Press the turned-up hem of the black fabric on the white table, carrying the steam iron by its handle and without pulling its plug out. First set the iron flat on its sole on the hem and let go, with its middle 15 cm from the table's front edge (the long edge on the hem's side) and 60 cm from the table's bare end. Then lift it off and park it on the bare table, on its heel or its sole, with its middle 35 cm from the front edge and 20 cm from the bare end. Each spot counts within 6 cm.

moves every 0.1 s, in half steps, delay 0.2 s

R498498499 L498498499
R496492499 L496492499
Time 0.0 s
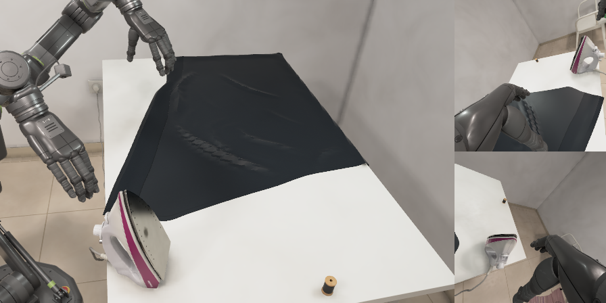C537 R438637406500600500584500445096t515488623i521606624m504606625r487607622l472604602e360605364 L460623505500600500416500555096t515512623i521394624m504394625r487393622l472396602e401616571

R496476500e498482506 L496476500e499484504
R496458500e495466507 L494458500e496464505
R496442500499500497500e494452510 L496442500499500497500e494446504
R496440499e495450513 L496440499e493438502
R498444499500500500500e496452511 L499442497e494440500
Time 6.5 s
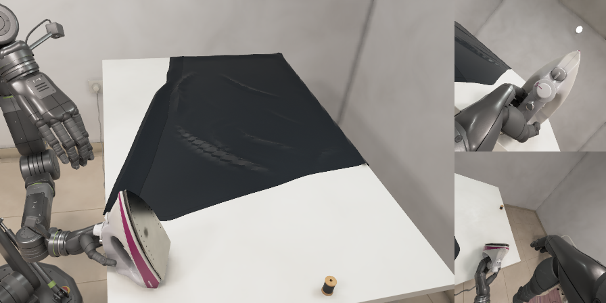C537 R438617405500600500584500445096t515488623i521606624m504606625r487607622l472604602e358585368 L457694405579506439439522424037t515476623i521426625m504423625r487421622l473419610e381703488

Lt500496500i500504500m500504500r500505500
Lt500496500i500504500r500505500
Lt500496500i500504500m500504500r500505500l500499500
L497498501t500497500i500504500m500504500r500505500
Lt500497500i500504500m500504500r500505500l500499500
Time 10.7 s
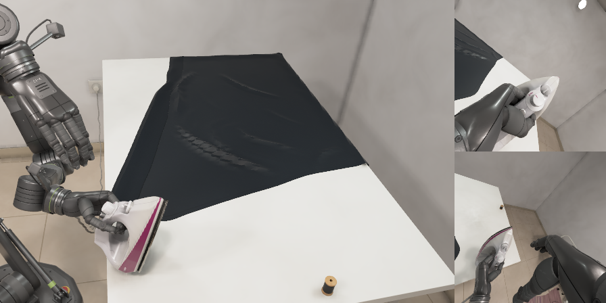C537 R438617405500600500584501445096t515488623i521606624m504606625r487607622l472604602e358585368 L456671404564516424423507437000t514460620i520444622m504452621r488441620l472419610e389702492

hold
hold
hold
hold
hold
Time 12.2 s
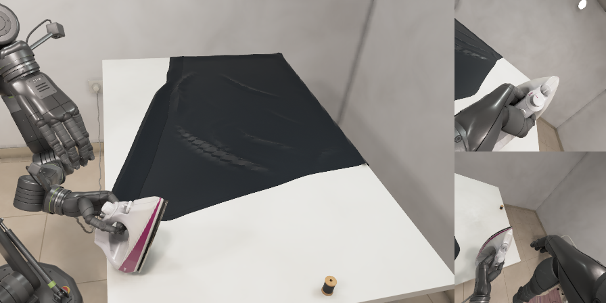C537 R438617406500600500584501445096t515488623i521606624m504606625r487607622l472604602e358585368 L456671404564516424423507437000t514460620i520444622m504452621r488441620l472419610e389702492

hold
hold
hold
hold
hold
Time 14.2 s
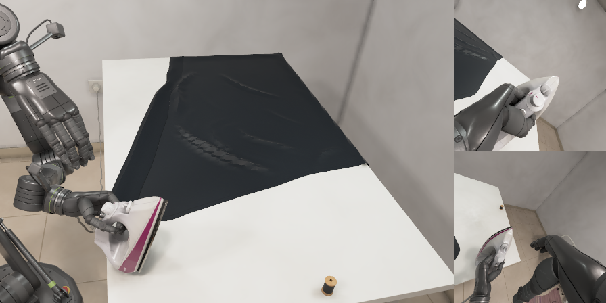C537 R438617406500600500584501445096t515488623i521606624m504606625r487607622l472604602e358585368 L456671404564516424423507437000t514460620i520444622m504452621r488441620l472419610e389702492

hold
hold
hold
hold
hold
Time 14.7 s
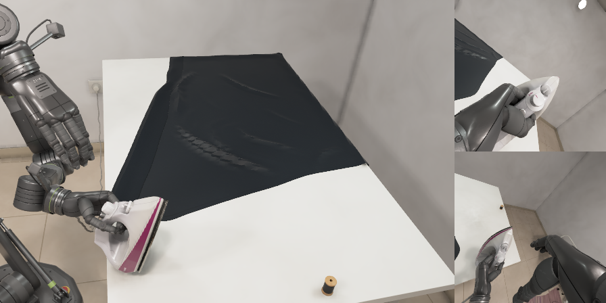C537 R438617406500600500584501445096t515488623i521606624m504606625r487607622l472604602e358585368 L456671404564516424423507437000t514460620i520444622m504452621r488441620l472419610e389702492

hold
L509470505507504498500e541486510
L523452513510510502500t506470484i500518492m501505498r500502500l500501500e579472522
L544444530516518504500t507468482i500520491m501505497e593464543
L553458544520522510500t507467481m501506497r500502500l500502500e580466559
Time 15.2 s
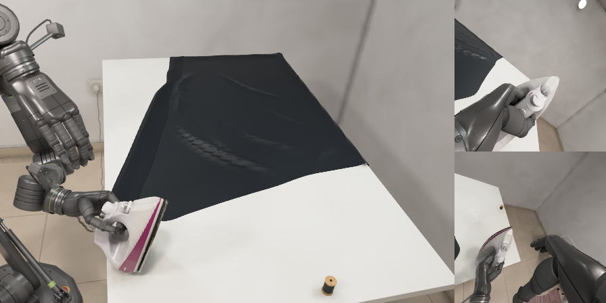C537 R438617405500600500584501445096t515488623i521606624m504606625r487607622l472604602e358585368 L457670404563517424422508437000t514460620i520444622m504452621r488441620l472419610e391701492

L552466559522524511500r500502500e569464572
L542474568523526511500e562462582
L532480573525524514500r500502500l500502500e556458588
L524484576526522516500e551452589
L517488577526522516500i499517493m500505496r500502499e546446591
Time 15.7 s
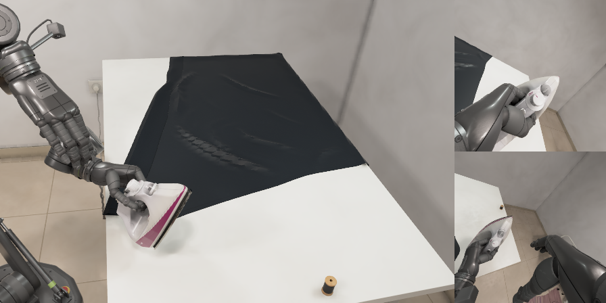C537 R438617406500600500584501445096t515488623i521606624m504606625r487607622l472604602e358585368 L468662415546533417412508454000t516459620i520446621m505454621r488444620l472420610e410693507

L514492580527522519500e539442593
L507494580529520520500t505467481m499506496r500502500l500502500e532440588
L503494581528520522500i496515494e525436585
L498500583529518524500e518438580
L496498582527518524500r500503499l501502500e510440573
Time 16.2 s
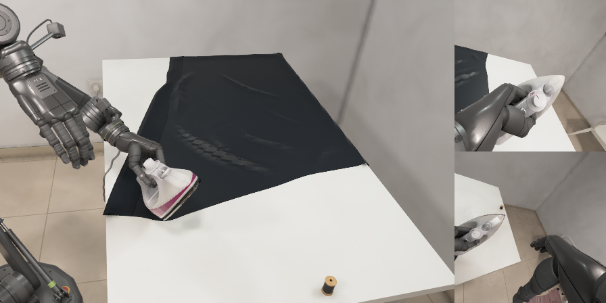C537 R438617406500600500584501445096t515488623i521606624m504606625r487607622l472604602e358585367 L472662434523555420404499472000t516459620i525447621m507454621r488446619l472422610e420680529

L493500579527518525500e508438568
L489502577527516525500
L487502577526516527500
L487504577526516527500
L485506576526516527500e496450543
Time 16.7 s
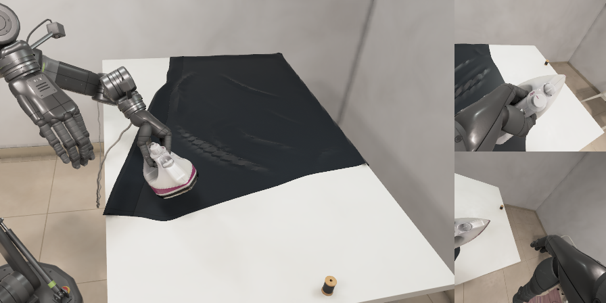C537 R438617406500600500584501445096t515488623i521606624m504606625r487607622l472604602e358585367 L470665455496573431403481486000t516459620i525447621m505455620r488447619l473425609e422666547

L483510577525514529500t505467482m500506496r500503499e494448543
L481510576525514529500e493450540
L478512577523514530500
L475514580523514530500
L472522583523512530500t504467482r501504498
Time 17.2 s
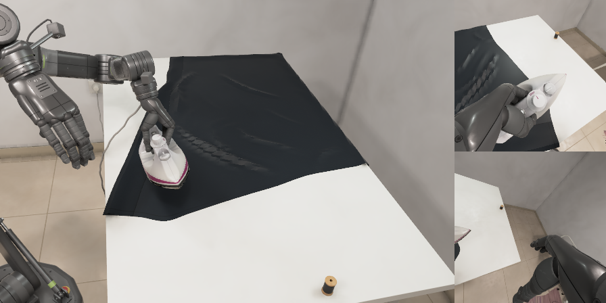C537 R438617406500600500584501445096t515488623i521606624m504606625r487607622l472604602e358585367 L466669474468579448410458492000t517460621i525447621m505455620r488447619l473425609e420654558

L468528588521512528500
L466532588517510524500e463464546
L468530576511506515500
L473526558
L484510530
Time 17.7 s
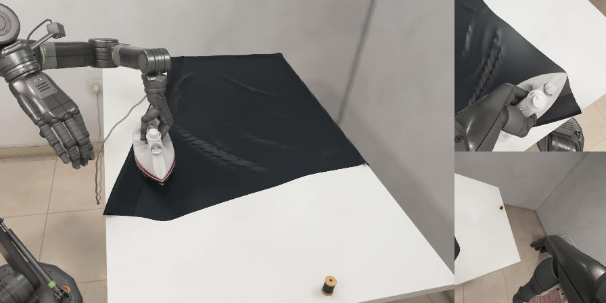C537 R438617406500600500584501445096t515488623i521606624m504606625r487607622l472604602e358585367 L458676495443574464422437493000t517460621i525447621m505456619r488448618l473424609e414645568

L494500510
hold
hold
L498490499505502498500
L497490501
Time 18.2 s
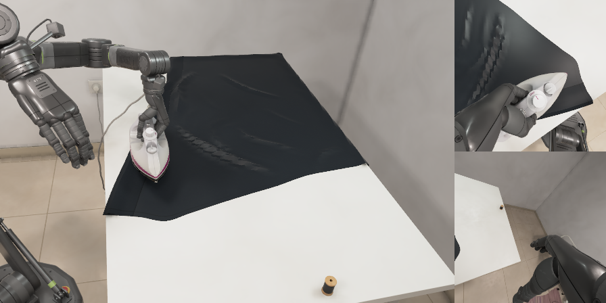C537 R438617406500600500584501445096t515488623i521606624m504606625r487607622l472604602e358585367 L455681503440573466425435493000t517460621i525447621m505456619r488448618l473424609e408648571

Lt504468483i494515494l501501500
L497492501503500499500
hold
hold
hold
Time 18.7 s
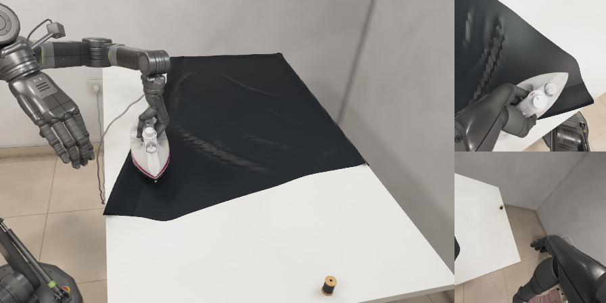C537 R438617406500600500584501445096t515488623i521606624m504606625r487607622l472604602e358585367 L455681503440573467424435493000t516461621i527449620m505456619r489448618l475424609e409647571

Lr500504498l499501500
hold
hold
hold
hold
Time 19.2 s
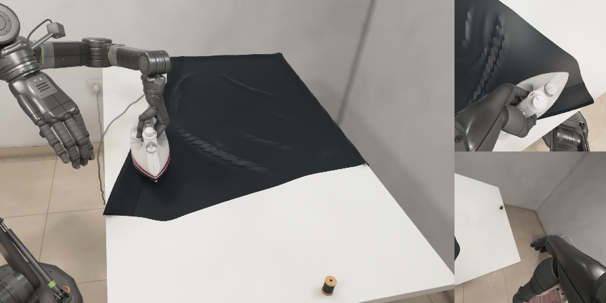C537 R438617406500600500584501445096t515488623i521606624m504606625r487607622l472604602e358585367 L455681503440573467425435493000t516461621i527449621m505456619r488449618l474424609e408647571

hold
hold
hold
hold
hold
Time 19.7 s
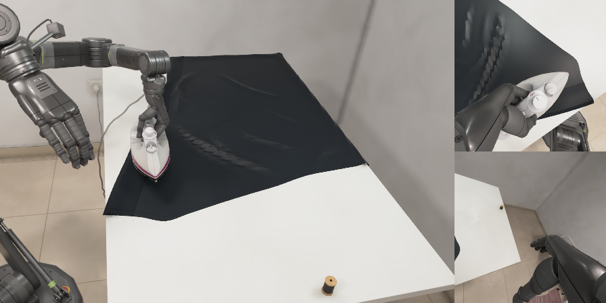C537 R438617406500600500584501445096t515488623i521606624m504606625r487607622l472604602e358585367 L455681503440573467425435493000t516461621i527449621m505456619r488449617l474424609e409647571

hold
hold
hold
Lt505467483i493515494r501504498
hold
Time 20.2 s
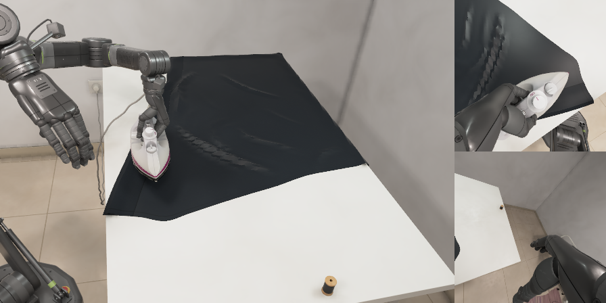C537 R438617406500600500584501445096t515488623i521606624m504606625r487607622l472604602e358585367 L455681503440573467425435493000t516461621i527449621m505456619r488449617l474424609e409647571

hold
Lt505467482i499516493m501506495l499502500
Li501514494m501507495
Lt505468483i501512496r500502499l498502500
hold
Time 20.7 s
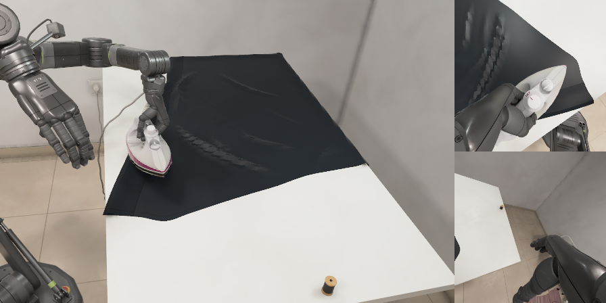C537 R438617406500600500584501445096t515488623i521606624m504606625r487607622l472604602e358585367 L455681503440573467424435493000t516460621i519447621m505456619r489450617l474425609e408647571

Lt504468483i499514495m501507495l499503500
hold
hold
Li497516493m501506496l500503500
hold
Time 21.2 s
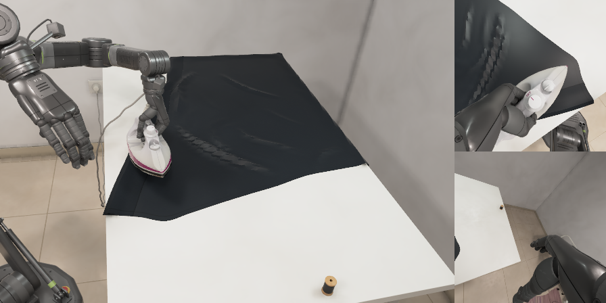C537 R438617406500600500584501445096t515488623i521606624m504606625r487607622l472604602e358585367 L455681503440573467424435493000t517460621i523447622m505456619r489450617l473426609e408647571

hold
Lt503468483i501512496m501507495l501503500
hold
hold
Li499515494m501506496l500502500
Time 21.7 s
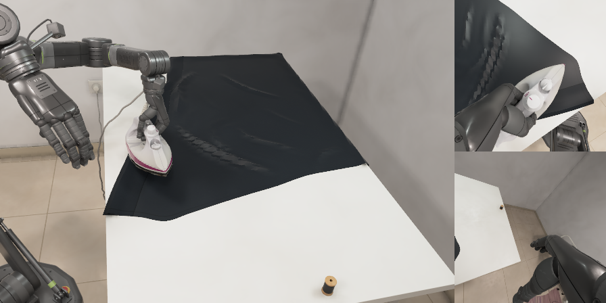C537 R438617406500600500584501445096t515488623i521606624m504606625r487607622l472604602e358585367 L455681503440573467424435493000t516460621i519447622m504456619r489450617l473428609e409647571

hold
hold
Li501512495m501507495
hold
hold
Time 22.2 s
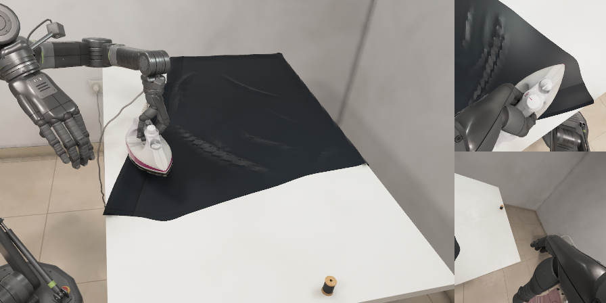C537 R438617406500600500584501445096t515488623i521606624m504606625r487607622l472604602e358585367 L455681503440573467424435493000t516460621i518446622m504456619r489451617l473428609e409647571

hold
Lt503469483i502512496m500506496
hold
hold
Li499514495m500504498l500502500
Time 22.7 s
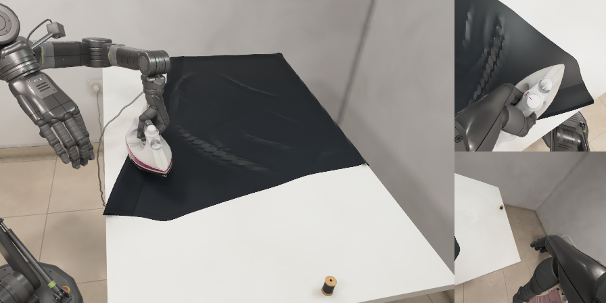C537 R438617406500600500584501445096t515488623i521606624m504606625r487607622l472604602e358585367 L455681503440573467424435493000t516459621i519446621m505456619r489450617l473428609e409647571

hold
L497492501503500499500
L494500510512498503500i500514495m500506496
L489510522523496507500
L487518527529496509500e511458504
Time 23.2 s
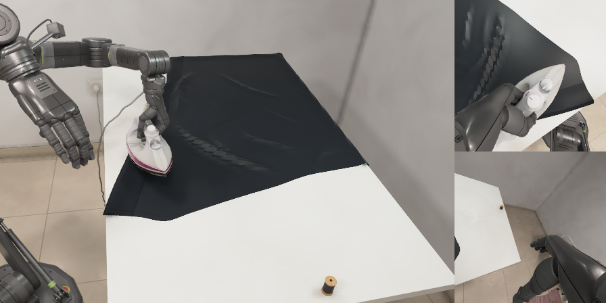C537 R438617406500600500584501445096t515488623i521606624m504606625r487607622l472604602e358585367 L455681503440573467425435493000t516459621i519445622m505456619r489450617l474427609e408647571

L488518525527498508500e512458503
L491516518521498506500t502469483i501513495m500505497e507466505
L494512510e504482501
L496512505506500500500e499496502
L497512503e497502503
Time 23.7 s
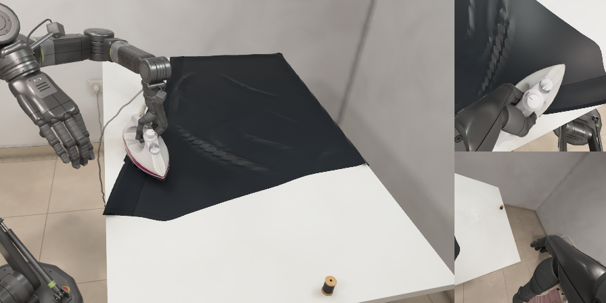C537 R438617406500600500584500445096t515488623i521606624m504606625r487607622l472604602e358585367 L452686509435573478430432479000t516459621i519445622m505456619r489450617l474428609e411640571

L497510501i500513496m500506497e500502500
Le500502500
hold
Li499516494m500503498l500501500
hold
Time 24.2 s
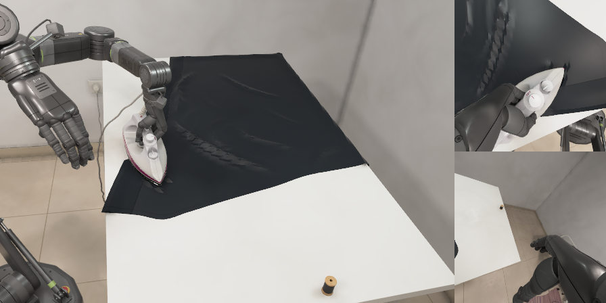C537 R438617406500600500584500445096t515488623i521606624m504606625r487607622l472604602e358585367 L452689510435573480431432477000t517459621i520444623m505457619r489451616l474429609e411639571

Lt501469484i500516494m499502499
L499496497
L497500497499500497500t500482492i501509497m500501499
Lt500498500i499501500m501500500
Lt500501500i499499500r500499500l500499500
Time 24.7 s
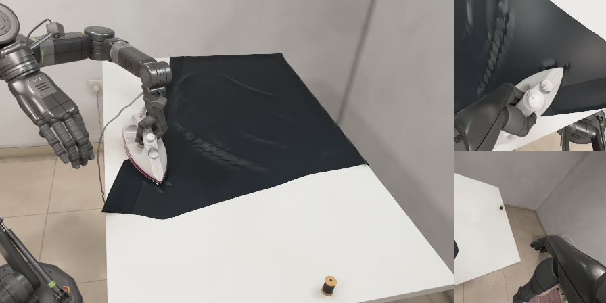C537 R438617406500600500584500445096t515488623i521606624m504606625r487607622l472604602e358585367 L452689510435573480431432476000t517459621i520444623m504457619r489452616l474429609e411639571

Lt500501500i499498500m501499500r500498500l500498500
L497498497t500500499i499499500m501498500r500497501l500497500
Lt500501499i499498500m501497500r500496501l500496500
Lt499502499i499498500m501497500l500498500
Lt499502500i499499500l500501500
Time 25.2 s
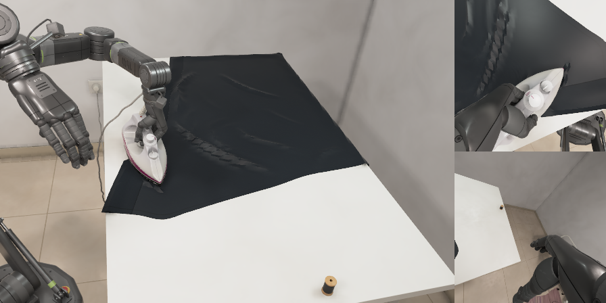C537 R438617406500600500584500445096t515488623i521606624m504606625r487607622l472604602e358585367 L452690510435573480430432477000t517462621i519441623m506456619r489450616l474428609e411640571

Lt499503501i500499500m501492503r500494502l499503500
Lt499504502i501498501m499486505r499491503l499503500
L498494499t499508503i502495502m499484506r499488504l499499500
L502490501t499507502i502496501m498485504r499490503l499500500
L504486501t499507501i501494501m498489502r499492501l499498500
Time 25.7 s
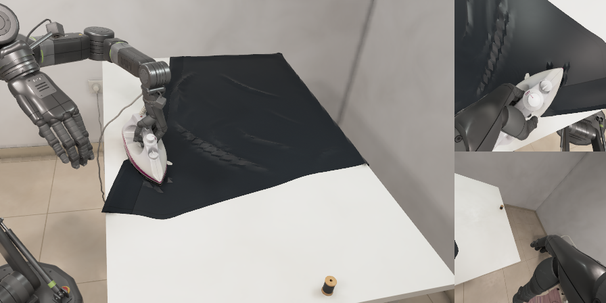C537 R438617406500600500584500445096t515488623i521606624m504606625r487607622l472604602e358585367 L452689510435573480430432477011t516467622i520437624m506445622r489441619l473428609e411640571

L508486501t500506501i500494501m499492501r499494500l499498500
L508488501m500495501r500496500
L508488501t500506501i500495500m500495501r500495501l500495500
L506488502m500496500r500496501l500496500
L507488503t500506500i500495500m500494500r500494500l500496500
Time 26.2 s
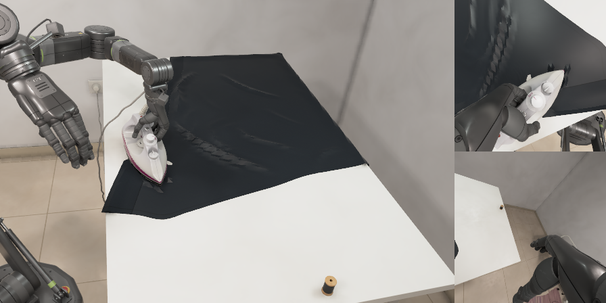C537 R438617406500600500584500445096t515488623i521606624m504606625r487607622l472604602e358585367 L453687510435574480430432477033t515477624i521429626m504430625r488429621l472425609e411638571

L508488501t500503500i500498500m500497500r500497500l500499500
L510488502t500505500i500495500m500494500r500495500l500496500
L510486502t500503500i500497500m500497500r500497500l500498500
L512482503t500506500i500494500m500494500r500494500l500495500
L514478503t500503500i500497500m500497500r500497500l500498500
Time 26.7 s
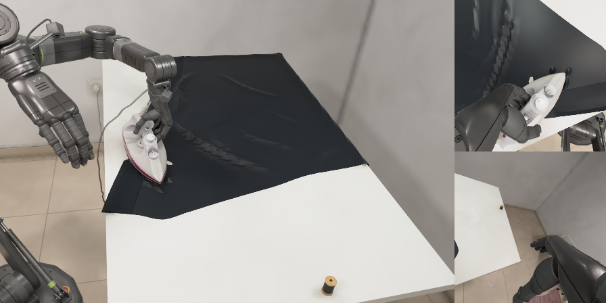C537 R438617406500600500584500445096t515488623i521606624m504606625r487607622l472604602e358585367 L456685511435574480430432477047t515484625i521422626m504422625r488422622l472419609e413638570

L517474505t500506500i500494500m500494500r500494500l501497501
L518474509496498499500t500503500i500497500m500497500r500497500l500497500
L511480515490494498500t500505500i500496500m500496500r500496500l500496500e486486514
L504486517484492496500e475496520
L499486519481492493500l500498500e467530517
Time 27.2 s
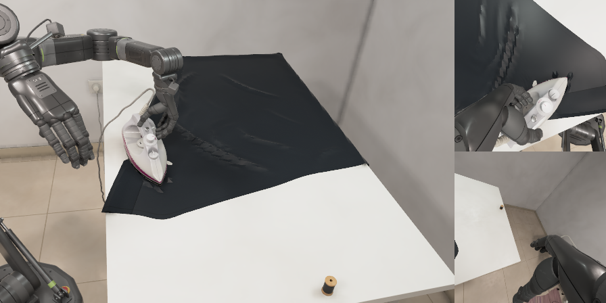C537 R438617406500600500584500445096t515488623i521606624m504606625r487607622l472604602e358585367 L460680513436573478430432477059t515490625i521416626m504416625r488415622l473414609e414639569

L497488525476490491500e459568512
L495490530471488491500e450586508
L492494531469486490500e447582505
L486496529469486490500e444564506
L485498528472486489500e441554507
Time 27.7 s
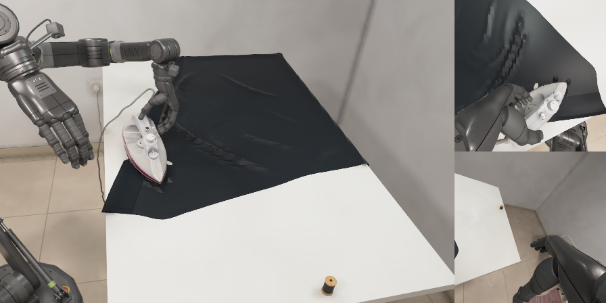C537 R438617406500600500584501445096t515488623i521606624m504606625r487607622l472604602e358585367 L460677518443571458428433485064t515493625i521414626m504414625r487414622l473411609e406648572

L486498525474488490500e450548502
L492498514485492494500
hold
hold
hold
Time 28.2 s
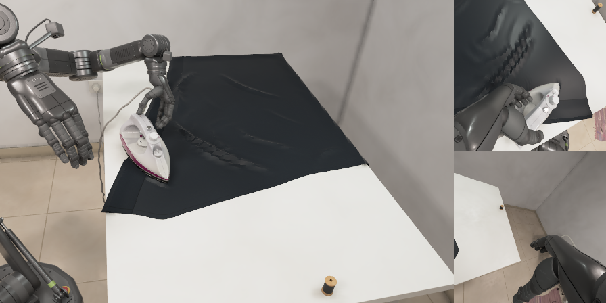C537 R437617406500600500584500445096t515488623i521606624m504606625r487607622l472604602e358585367 L458677523453565440424436490064t515493625i521414626m504414625r487414622l473411609e393662573

hold
Lt500499499
hold
hold
hold
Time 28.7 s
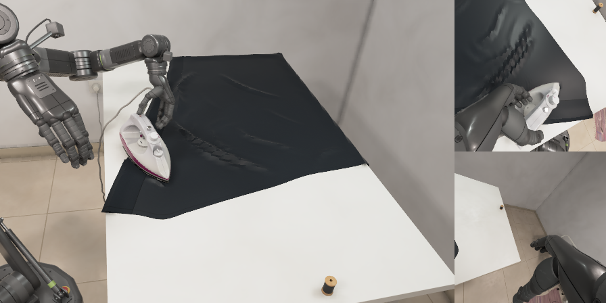C537 R437617406500600500584500445096t515488623i521606624m504606625r487607622l472604602e358585367 L459677523453565440424436490064t515493624i521414626m504414625r487414622l473411609e394662573

Lt499500500
hold
Lt499500501
hold
hold
L493506495498492499500t500496500i500501500m500501500r500504500l500504500
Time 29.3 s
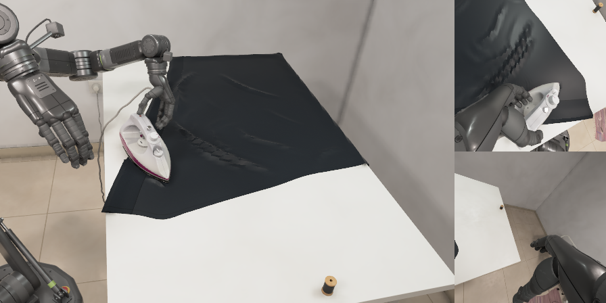C537 R437617406500600500584500445096t515488623i521606624m504606625r487607622l472604602e358585367 L459677523453565440424436490064t515493624i521414626m504414625r487414622l473411609e394662573

L488514493497484501500t501490500i499504500m500502500r500505500l500506500
L482520491497478501500t500498500i500501500m500501500r500502500l500502500
L481522488498478499500t500487499i500507500m500505500r500504500l500504500
L481524482498484499500t499500500i500502500m500502500r500501500l500500499
L483522476t500494500i500504500m500502500r500504500l500504500
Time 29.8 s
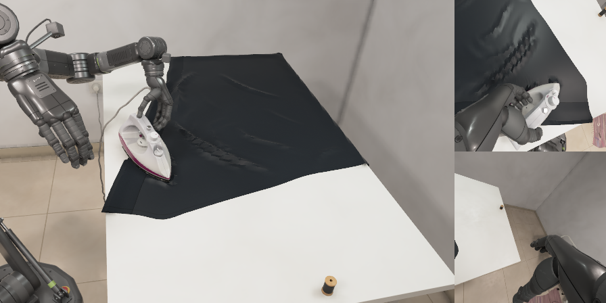C537 R437617406500600500584500445096t515488623i521606624m504606625r487607622l472604602e358585367 L457679522458564436425435484057t516488625i521417626m504415625r488418622l473416610e390665572

L485520477t501482497i500511499m500507499r500506500l500505500
L488518480t500501500i500505500m500505500r500504500l500504500
L489518483i500501500m500505500
L491518484t497491499i500505499m500500501r500504500l500503500
L491516484t497487499m500499500
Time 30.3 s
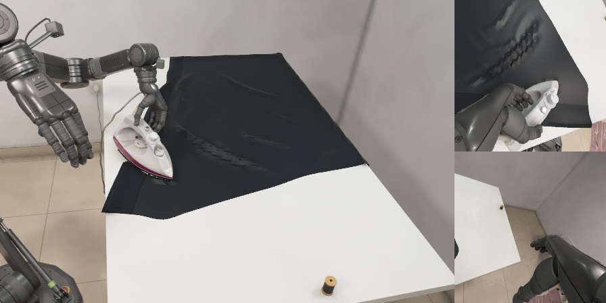C537 R437616406500600500584500445096t515488623i521606624m504606625r487607622l472604602e358585367 L454683519463564432426436480047t518485624i521423626m504423625r488424622l473422609e386669571

L493514484t497485498i500505499m500500499
L493516484t497484498
L493518484t497483498i500503500m500501500
L492522482t497483498i500503500m500501500l499501500
L491524479t497482498i500503500m500502500
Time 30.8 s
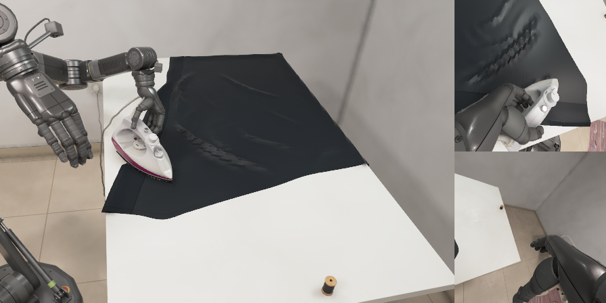C537 R437616406500600500584500445096t515488623i521606624m504606625r487607622l472604602e358585367 L453685516463563432426435480046t519487624i521428625m504423624r488428622l473425609e385670571

Lt496481497l500501500
Lt496479497i500502500
Lt495478497m500501500
L498516493t495478496i499502499
Lt495477496i499502499m500501500
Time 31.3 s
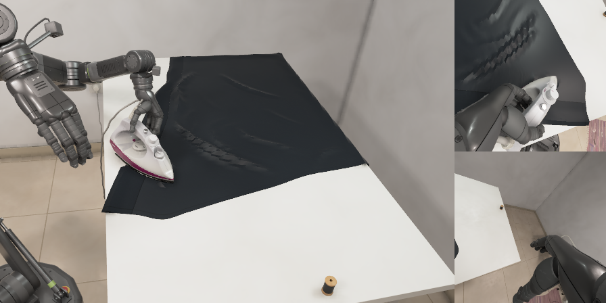C537 R437616406500600500584500445096t515488623i521606624m504606625r487607622l472604602e358585367 L452686514463562431426435481042t522485624i521432624m504425624r488428622l473426609e385671570

L503500497500500500500t495476495i500502499
Lt495475495i500502499m500501499
L503502497t496476495i500503499m500501499
Li500506499m500501500
Lt496477495i500507499m500501500
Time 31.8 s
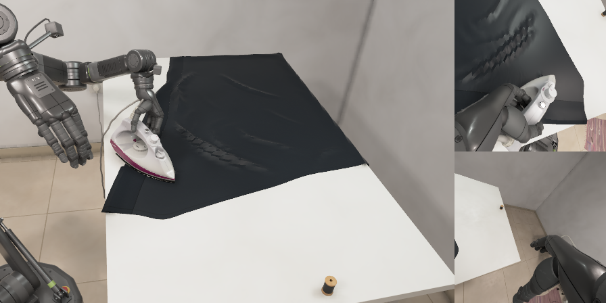C537 R437617406500600500584500445096t515488623i521606624m504606625r487607622l472604602e358585367 L452685514462561431427434482036t522481624i520432624m504427624r488428622l473426609e385671570

Lt496476494
R501500496 Lt496475493i500508498
Lt496474493i500509498m500501500
Lt496473493m500502500
Li500510498
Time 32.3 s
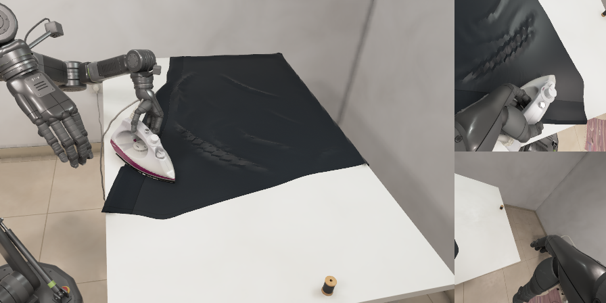C537 R437616406500600500584500445096t515488623i521606624m504606625r487607622l472604602e358585367 L452685514462561431427434482035t522480624i520432624m504428624r488428622l473426609e385671570

Lt497471492
Lt497470491i500511497
Lt497469491i500512497m500501500
Lt498484497i500506499
L503502499t500501500i500500501m500499500
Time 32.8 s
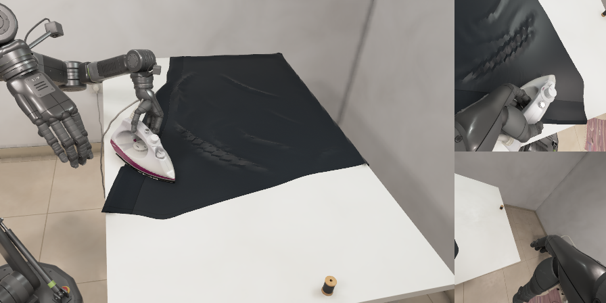C537 R437616406500600500584500445096t515488623i521606624m504606625r487607622l472604602e358585367 L452685514462561431427434482033t522479624i520433624m504430624r488428622l473426609e385671570

L503500499504498500500i500499500r500499500l500499500
L503500499506496502500t499500500i500499500m500497500r500498500l500498500
L501496498511490504500t499497500m500499500r500499500l500499500
L500494500516484508500t499497500i500499500m500499500r500499500l500499500
L502490501521478512500t498502499i500493500m500494500r500493500l500493500e521462517
